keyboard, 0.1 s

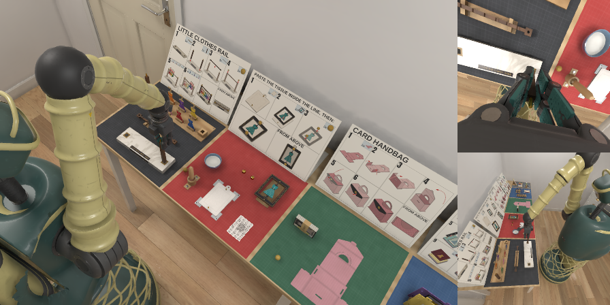R -204 1165 850, 1 100 -1, 79 -1 -61, 13. Base. Camera 1310, 3 82 57, 100 -4 0

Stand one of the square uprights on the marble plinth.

> s1 x13
